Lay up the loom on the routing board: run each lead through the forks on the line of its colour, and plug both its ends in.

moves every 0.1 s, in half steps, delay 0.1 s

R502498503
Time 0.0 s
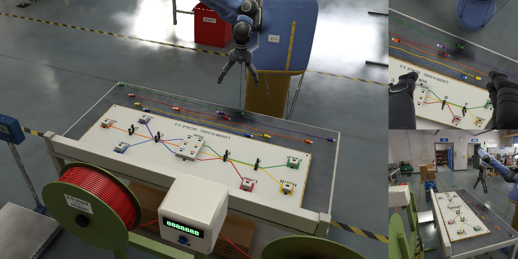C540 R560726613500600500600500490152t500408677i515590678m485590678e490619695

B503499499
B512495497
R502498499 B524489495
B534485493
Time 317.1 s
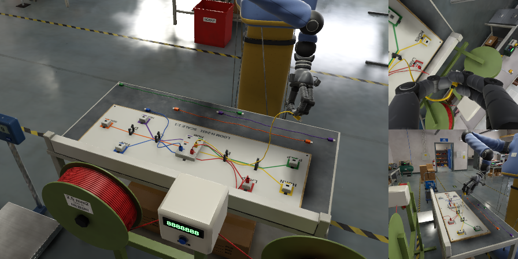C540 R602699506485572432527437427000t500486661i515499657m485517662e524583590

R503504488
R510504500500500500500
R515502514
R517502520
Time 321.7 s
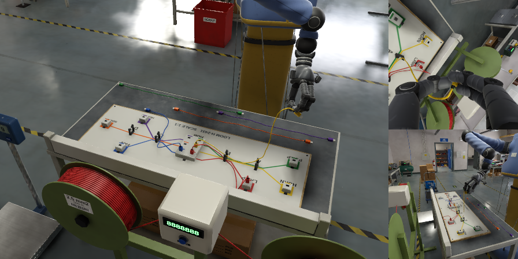C540 R603696510485572433527438427000t500486661i515499657m485517662e524581591

hold
hold
hold
R506496508
R508496514
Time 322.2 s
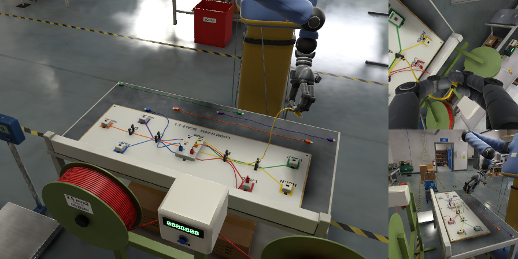C540 R603696510484572433527438427000t500486661i515499657m485517662e524581591

R510496517
R511498519
R512500513
R510502503
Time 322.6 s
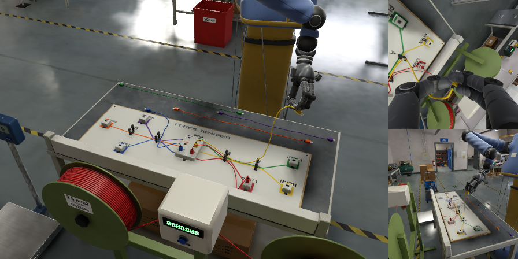C540 R604696513485572433527438427000t500486661i515499657m485517662e525581591

R504502492e502504499
R501502484e497506500
R501502484e497506500
R504502492e499510498
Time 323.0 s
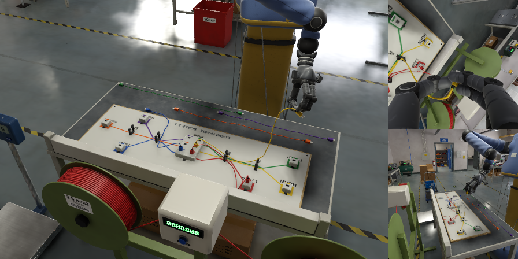C540 R605697510485572433527438427000t500486661i515499657m485517662e526581590

R510502503e499510498
R513502511e505508496
R513502511
R511504505
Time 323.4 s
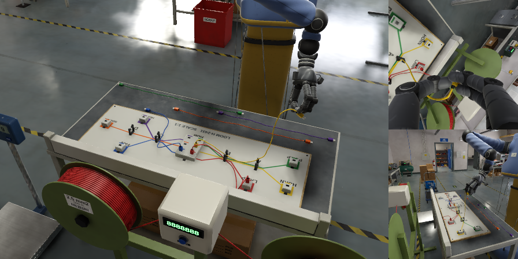C540 R606698511485572433527438427000t500486661i515499657m485517662e527582590

R506504495
R503504488
R503504490
R506504495
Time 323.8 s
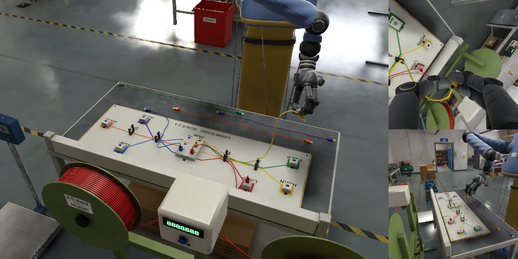C540 R607700509484572433527438427000t500486661i515499657m485517662e528583589

R511504502
R516504508
R519508506
R520514500
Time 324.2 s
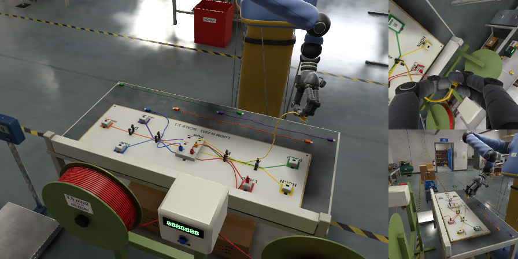C540 R609702509485572433527438427000t500486661i515499657m485517662e530585588

R521520492
R522522486e521522492
R519520489e520518493
R516514495
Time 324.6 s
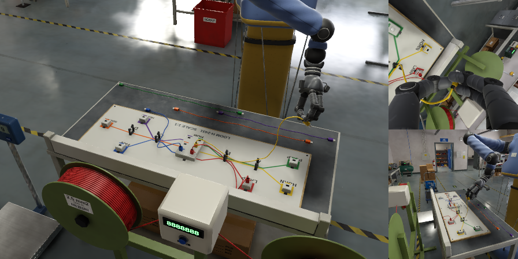C540 R613706506484572433527438427000t500486661i515499657m485517662e534589587

R509504499
R504498502500498500500
hold
hold
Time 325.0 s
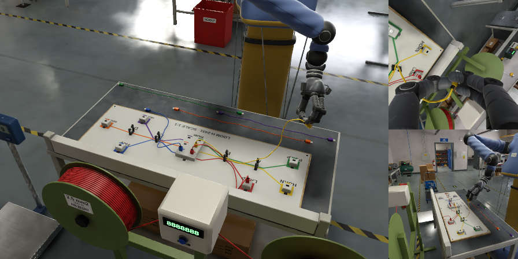C540 R614708506485573433527438427000t500486661i515499657m485517662e536590586

hold
R503498500
hold
R500496500
R496494498
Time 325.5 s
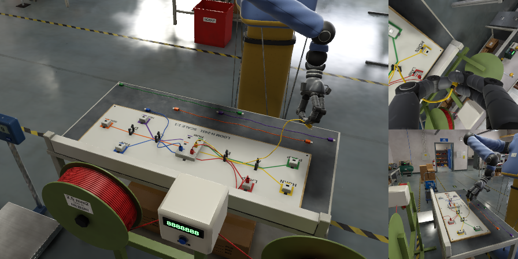C540 R614708506485573433528438427000t500486661i515499657m485517662e536590586

R492490496
R491488494500502500500
R491488494
R491490494
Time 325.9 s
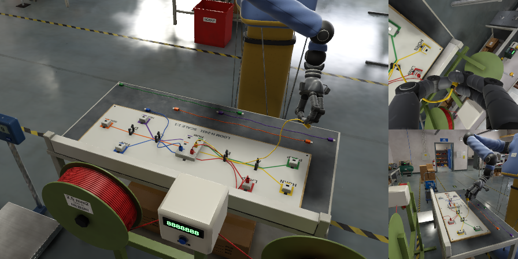C540 R612707504485573433527438427000t500486661i515499657m485517662e534589587

R492490499
R495490504
R496490505
R495490504
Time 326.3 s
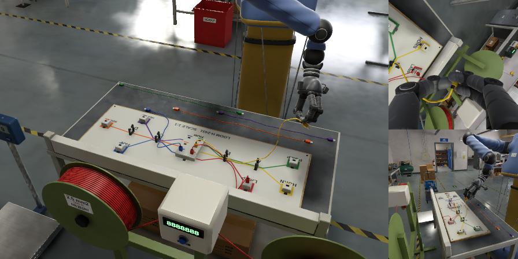C540 R610705504485573433527438426000t500486661i515499657m485517662e532588587

R495492504
R498492504
R500494503
hold
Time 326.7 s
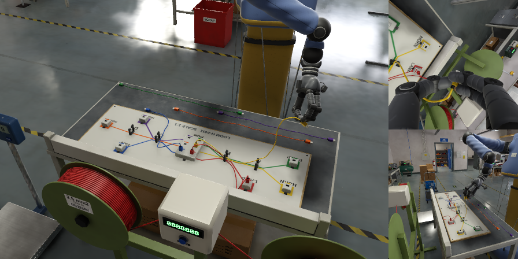C540 R609704504485573433527438426000t500486661i515499657m485517662e531588588

hold
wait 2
R502496503
R501494504e498496501
R497490507
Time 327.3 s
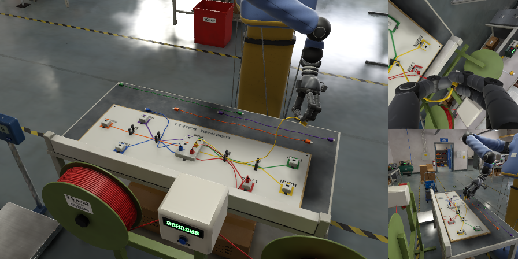C540 R608703504484573433527438426000t500486661i515499657m485517662e530587588

R497488507
R496488508
R496488508
R497490507
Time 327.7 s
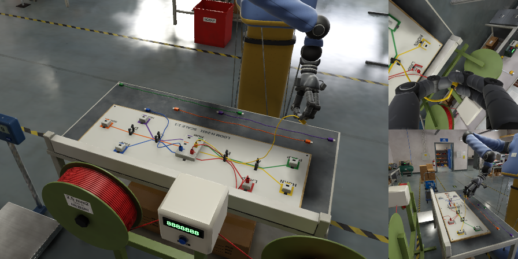C540 R607702505484573433527438426000t500486661i515499657m485517662e529585588

R501494504
R502496503
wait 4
R501496502
R500496500
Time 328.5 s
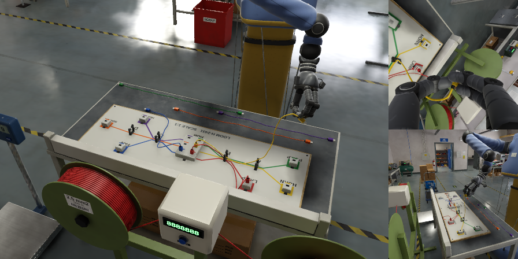C540 R606701506484573433527438426000t500486661i515499657m485517662e528585589

R498496497
R496496495500498500500
R498494497
R499494498
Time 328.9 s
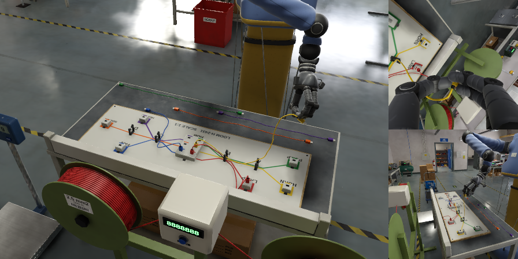C540 R605700505485573433527438427000t500486661i515499657m485517662e527585589

R502496499
hold
hold
hold
